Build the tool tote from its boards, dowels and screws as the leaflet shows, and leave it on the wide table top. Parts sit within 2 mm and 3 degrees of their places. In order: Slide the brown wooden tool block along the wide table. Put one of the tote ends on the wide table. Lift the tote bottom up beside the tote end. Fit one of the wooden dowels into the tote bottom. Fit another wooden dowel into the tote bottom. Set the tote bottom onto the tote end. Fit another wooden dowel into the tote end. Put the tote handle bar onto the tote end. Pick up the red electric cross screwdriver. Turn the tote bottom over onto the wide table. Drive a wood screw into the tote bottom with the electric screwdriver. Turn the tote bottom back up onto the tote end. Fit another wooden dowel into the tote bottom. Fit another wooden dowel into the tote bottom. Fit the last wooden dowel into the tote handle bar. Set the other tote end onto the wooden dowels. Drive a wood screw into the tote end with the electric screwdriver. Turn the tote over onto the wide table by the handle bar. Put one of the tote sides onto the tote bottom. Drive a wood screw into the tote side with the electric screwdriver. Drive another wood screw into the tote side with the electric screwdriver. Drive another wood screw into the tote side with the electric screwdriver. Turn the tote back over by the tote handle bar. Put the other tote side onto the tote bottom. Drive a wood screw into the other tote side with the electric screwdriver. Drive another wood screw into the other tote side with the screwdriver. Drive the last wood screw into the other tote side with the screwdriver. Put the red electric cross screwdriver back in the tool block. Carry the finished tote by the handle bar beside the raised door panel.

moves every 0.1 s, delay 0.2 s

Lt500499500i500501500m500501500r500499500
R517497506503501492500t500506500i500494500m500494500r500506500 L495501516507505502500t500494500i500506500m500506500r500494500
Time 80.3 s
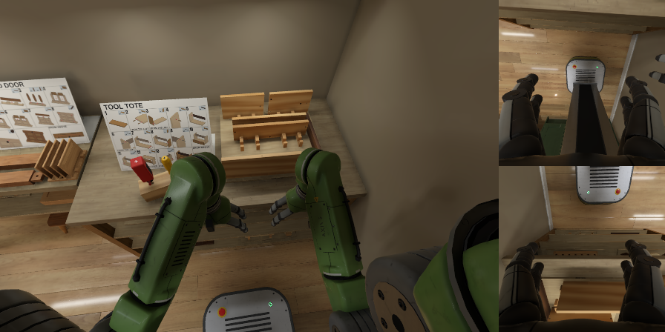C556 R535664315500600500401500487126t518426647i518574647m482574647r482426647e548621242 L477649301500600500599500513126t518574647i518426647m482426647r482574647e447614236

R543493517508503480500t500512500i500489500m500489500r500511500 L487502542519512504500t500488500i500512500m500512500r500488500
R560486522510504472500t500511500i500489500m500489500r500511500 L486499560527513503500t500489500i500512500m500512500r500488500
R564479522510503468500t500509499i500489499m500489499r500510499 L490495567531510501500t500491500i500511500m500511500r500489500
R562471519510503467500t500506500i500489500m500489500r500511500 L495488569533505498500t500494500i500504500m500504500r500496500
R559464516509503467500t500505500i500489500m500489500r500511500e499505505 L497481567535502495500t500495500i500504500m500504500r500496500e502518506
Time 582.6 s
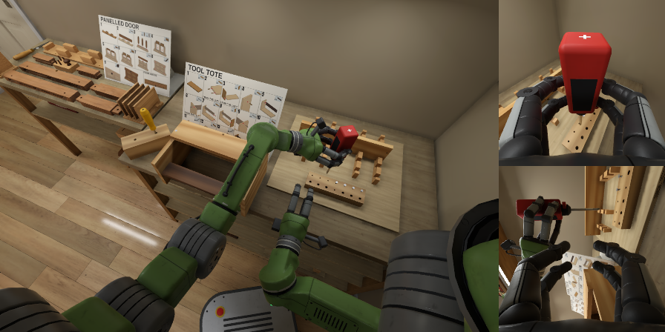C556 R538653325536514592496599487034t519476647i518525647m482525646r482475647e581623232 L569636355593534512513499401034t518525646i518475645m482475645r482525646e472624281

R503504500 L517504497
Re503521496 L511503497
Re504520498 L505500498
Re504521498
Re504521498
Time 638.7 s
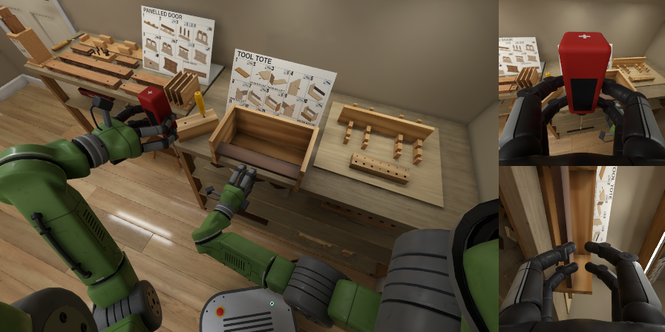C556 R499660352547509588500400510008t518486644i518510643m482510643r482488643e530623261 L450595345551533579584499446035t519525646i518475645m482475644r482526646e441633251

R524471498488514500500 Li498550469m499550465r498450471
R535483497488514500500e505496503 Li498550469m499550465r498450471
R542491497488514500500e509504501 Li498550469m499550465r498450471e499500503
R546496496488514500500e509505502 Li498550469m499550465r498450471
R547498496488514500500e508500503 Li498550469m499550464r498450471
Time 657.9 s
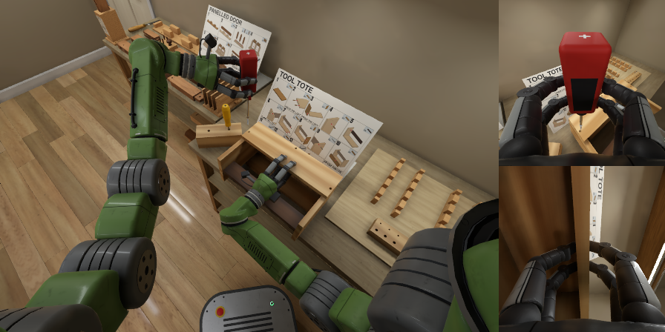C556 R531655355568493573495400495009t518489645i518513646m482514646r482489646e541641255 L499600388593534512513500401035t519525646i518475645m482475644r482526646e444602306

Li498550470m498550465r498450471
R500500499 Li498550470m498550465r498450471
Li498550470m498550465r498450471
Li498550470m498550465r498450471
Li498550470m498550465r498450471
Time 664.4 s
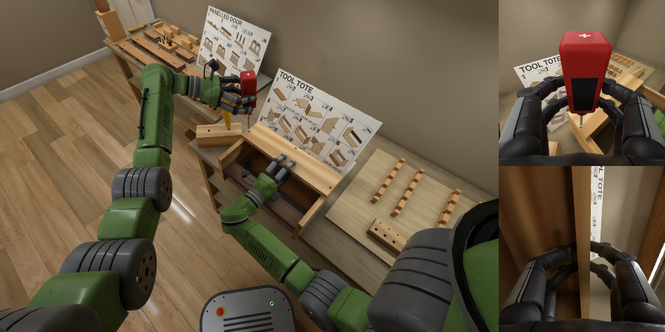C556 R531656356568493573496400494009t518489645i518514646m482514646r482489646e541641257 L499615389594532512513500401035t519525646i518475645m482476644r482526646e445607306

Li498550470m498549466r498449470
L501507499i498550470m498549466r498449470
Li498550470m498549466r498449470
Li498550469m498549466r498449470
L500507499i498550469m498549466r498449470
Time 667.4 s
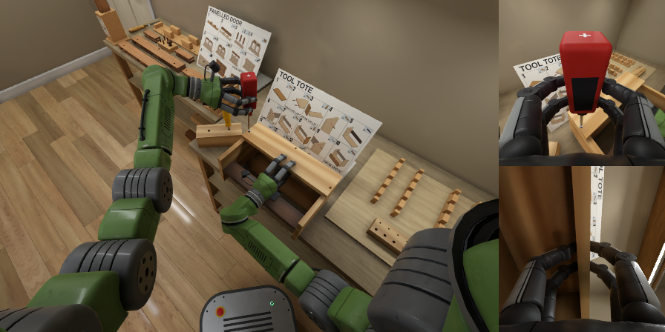C556 R531656356568493573496400494009t518489645i518513646m482514646r482489646e541641257 L499617390594532512513500401035t520526646i518475645m482476644r482527646e445608306

Li498550470m499549467r498449470
L500510498i498550470m499549467r498449470
Li498550470m499549467r498449470
L501511499i499550470m499549467r498449470
L501511499i499550470m499549467r498449470
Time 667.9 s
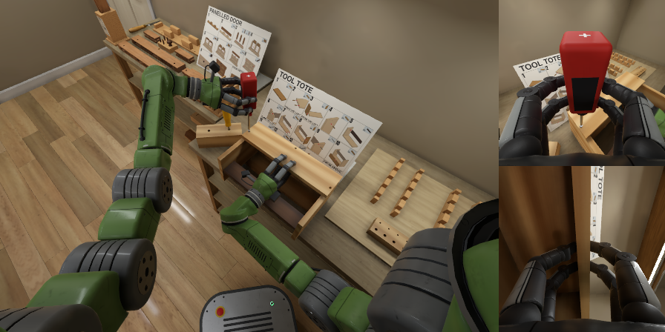C556 R531656356568493573496400494009t518489645i518513646m482514646r482489646e541641257 L499617390594532513513500401035t520526646i518475645m482476644r482527647e445608306

Li499550470m499548467r498449470
Lt499461479m500547473r500448468
hold
L500511498
hold
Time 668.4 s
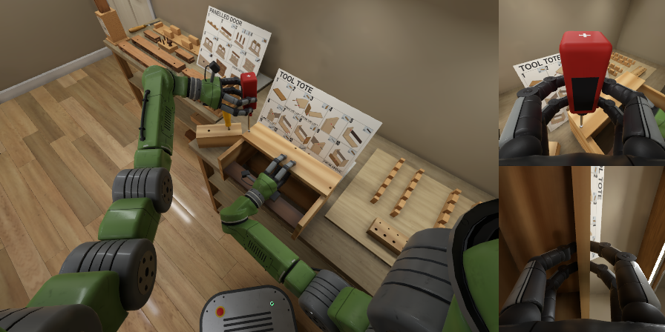C556 R531656356568493573496400494009t518489645i518513646m482514646r482489646e541641257 L499617390594532513513500401035t520525646i518475645m482476644r482526646e445608306

L501511499
L501511499
hold
L500512498
hold
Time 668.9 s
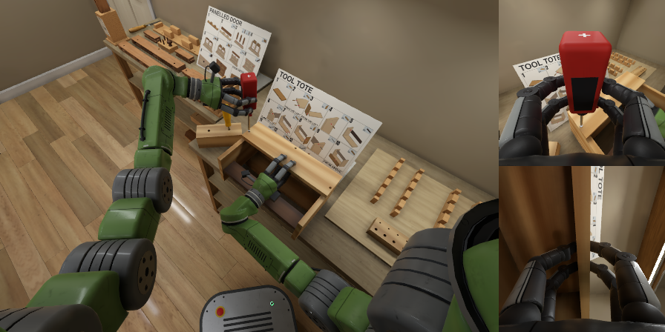C556 R531656356568493573496400494009t518489645i518513646m482514646r482489646e541641257 L499617390594532513513500401035t520525646i518475645m482476644r482526646e445608306

hold
L501512499
hold
hold
L501512498
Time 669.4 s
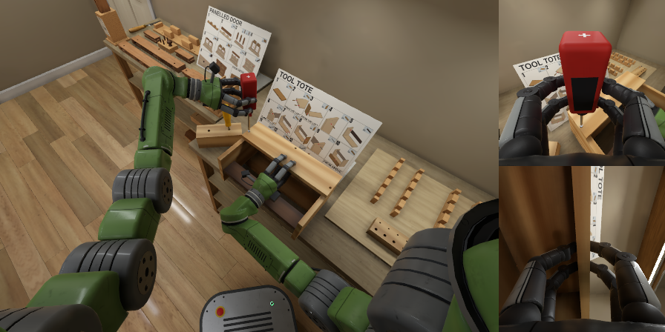C556 R531656356568493573496400494009t518489645i518513646m482514646r482489646e541641257 L499618390594532513513500401035t520525646i518475645m482476644r482526646e445608306

hold
hold
L501512499
hold
hold
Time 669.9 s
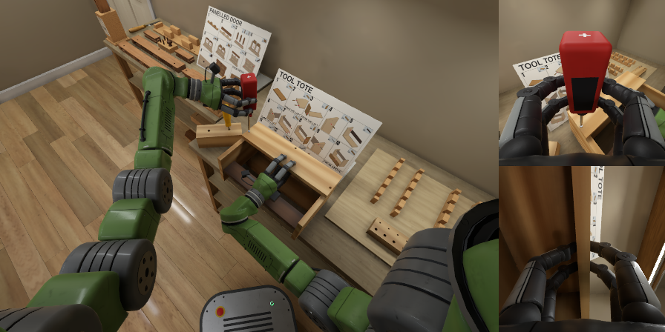C556 R531656356568493573496400494009t518489645i518513646m482514646r482489646e541641257 L499618390594532513513500401035t520525646i518475645m482476644r482526646e445608306

L500512498
L500513498
hold
hold
L501513499
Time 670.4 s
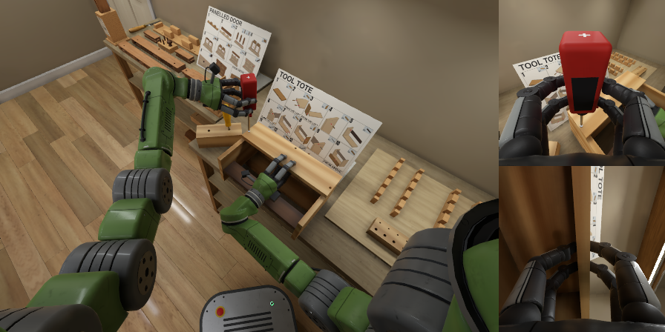C556 R531656356568493573496400494009t518489645i518513646m482514646r482489646e541641257 L499618390594532513513500401035t520525646i518475645m482476644r482526646e445608306

hold
hold
L501513498
hold
hold
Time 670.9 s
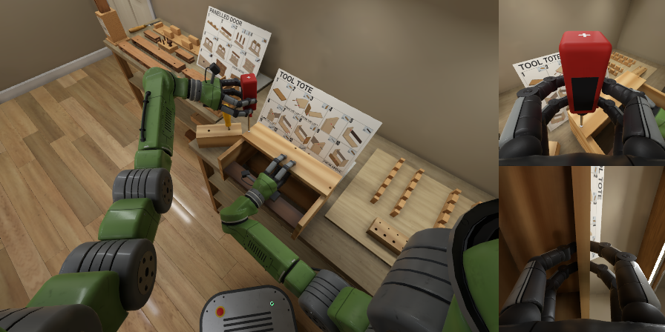C556 R531656356568493573496400494009t518489645i518513646m482514646r482489646e541641257 L499618390594532513514500401035t520525646i518475645m482476644r482526646e445608306

hold
L501513499
hold
hold
hold
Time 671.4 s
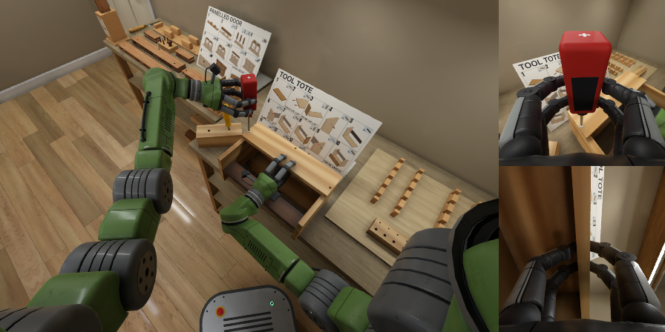C556 R531656356568493573496400494009t518489645i518513646m482514646r482489646e541641257 L499618390594532513514500401035t520525646i518475645m482476644r482526646e445608306

Ri500451457m500451458r500544468
hold
hold
hold
hold
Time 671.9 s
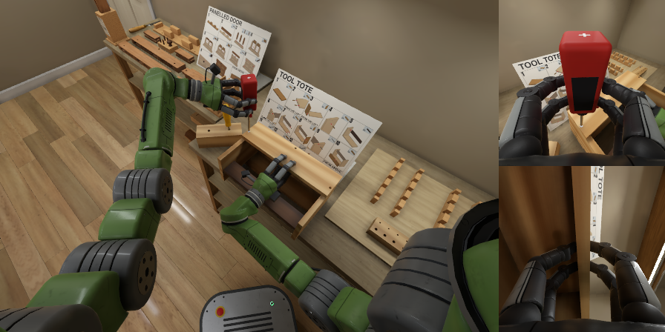C556 R531656356568493573496400494009t518489645i518513646m482514646r482489646e541641257 L499619390594532513514500401035t520525646i518475645m482476644r482526646e445608306

hold
hold
hold
hold
hold
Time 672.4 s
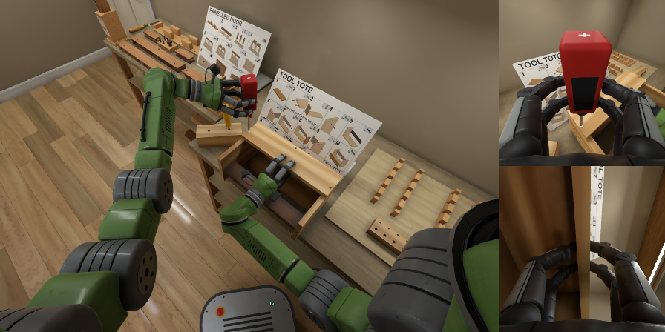C556 R531656356568493573496400494009t518489645i518513646m482514646r482489646e541641257 L499619390594532513514500401035t520525646i518475645m482476644r482526646e445608306

L500512498
L500513498
hold
L501513498
hold
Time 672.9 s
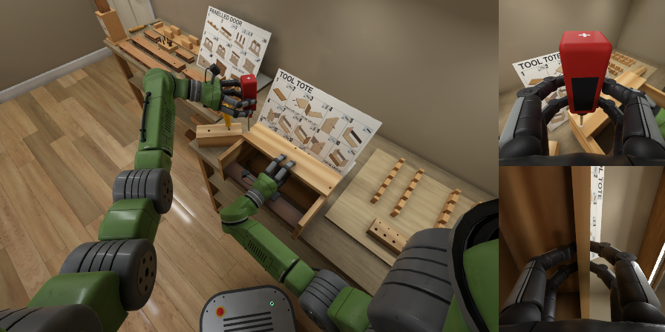C556 R531656356568493573496400494009t518489645i518513646m482514646r482489646e541641257 L499619390594532513514500401035t520525646i518475645m482476644r482526646e445608306

hold
hold
Rt501531482
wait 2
R501501500 L501508499
R501499500 L501503499
R501499500
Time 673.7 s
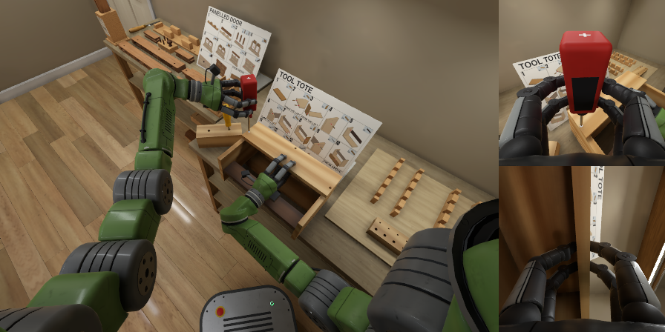C556 R531656356568493573496400495009t518489646i518513646m482514646r482489646e541641257 L499619390594532513514500401035t520525646i518475645m482476644r482526646e445609306

R502498501501499500500 L501503498
hold
hold
hold
hold
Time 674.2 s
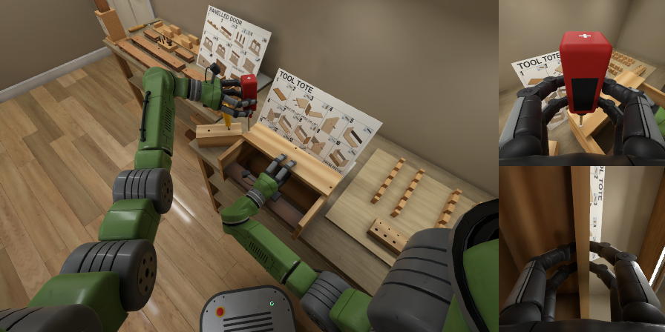C556 R531655356567494574496400495009t518488646i518513646m482513646r482488646e541641255 L499619389594532512513500401035t519525646i518475645m482476644r482526646e445608305

hold
hold
R500499499
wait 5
R499499498501501500500
R498499497501502500500
hold
hold
hold
